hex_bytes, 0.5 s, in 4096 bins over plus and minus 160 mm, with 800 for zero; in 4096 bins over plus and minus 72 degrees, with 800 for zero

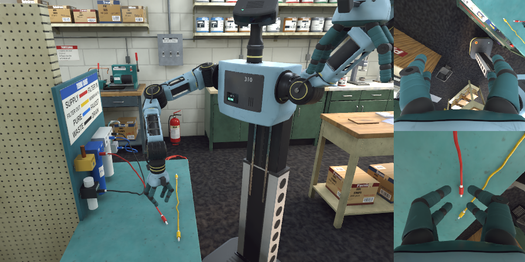R -156 623 850, -1 100 1, 81 1 59, 28, tips 19 -22 131, 19 22 131, -19 22 131, -19 -22 131. L 296 65 496, 0 100 0, -65 0 76, 112, tips 19 66 131, 19 -66 131, -19 -66 131, -19 66 131. Base. Camera 724, 0 36 93, 100 0 0

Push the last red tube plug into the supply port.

7AC83FA3C7FC96180CC038008008008008008008008008008008008008037F4804800800800000800800800800800800800800800800800800800800800
